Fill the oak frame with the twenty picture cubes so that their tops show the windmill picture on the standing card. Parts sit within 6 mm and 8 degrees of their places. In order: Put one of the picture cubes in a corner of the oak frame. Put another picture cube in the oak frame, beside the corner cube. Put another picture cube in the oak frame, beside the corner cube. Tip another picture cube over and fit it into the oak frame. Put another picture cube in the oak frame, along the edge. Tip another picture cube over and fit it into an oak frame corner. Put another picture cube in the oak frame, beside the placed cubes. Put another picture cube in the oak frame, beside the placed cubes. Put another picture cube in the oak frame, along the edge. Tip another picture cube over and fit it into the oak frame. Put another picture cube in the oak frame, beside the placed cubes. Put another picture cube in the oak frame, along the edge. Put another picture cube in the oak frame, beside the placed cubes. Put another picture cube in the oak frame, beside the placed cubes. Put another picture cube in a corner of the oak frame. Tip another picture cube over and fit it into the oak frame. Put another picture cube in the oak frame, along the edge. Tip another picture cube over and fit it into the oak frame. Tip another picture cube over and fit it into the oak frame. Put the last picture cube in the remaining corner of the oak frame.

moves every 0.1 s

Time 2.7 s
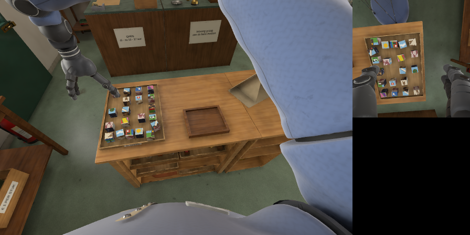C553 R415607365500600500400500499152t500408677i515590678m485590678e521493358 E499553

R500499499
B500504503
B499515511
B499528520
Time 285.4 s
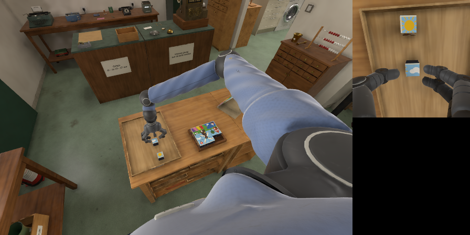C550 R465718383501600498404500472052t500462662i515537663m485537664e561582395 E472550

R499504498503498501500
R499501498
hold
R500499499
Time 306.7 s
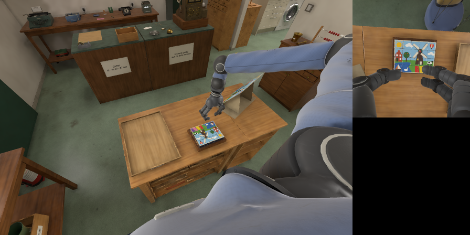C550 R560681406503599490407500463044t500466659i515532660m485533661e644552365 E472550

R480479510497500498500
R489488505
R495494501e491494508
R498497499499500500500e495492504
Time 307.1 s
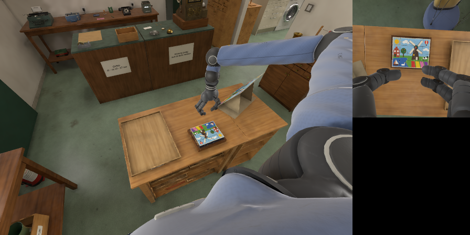C550 R555675409505599488407500463044t500466659i515532660m485533661e638550370 E472550

R499497499
hold
R499498499
hold
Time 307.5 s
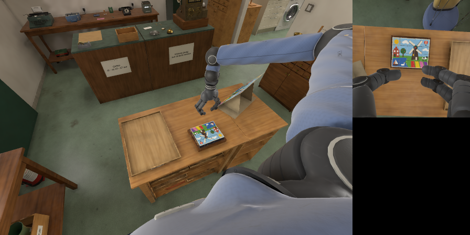C550 R554675410505599487407500463044t500466659i515532660m485533661e637549371 E472550

hold
hold
hold
hold
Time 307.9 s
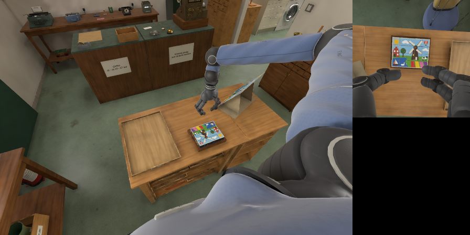C550 R554675410505599487407500463044t500466659i515532660m485533661e637549371 E472550

hold
hold
hold
hold
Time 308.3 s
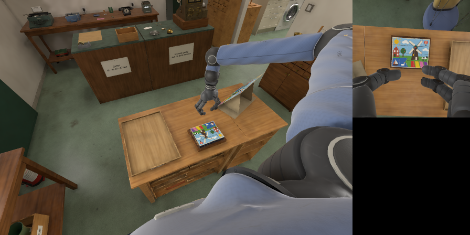C550 R554675410505599487407500463044t500466659i515532660m485533661e637549371 E472550

done
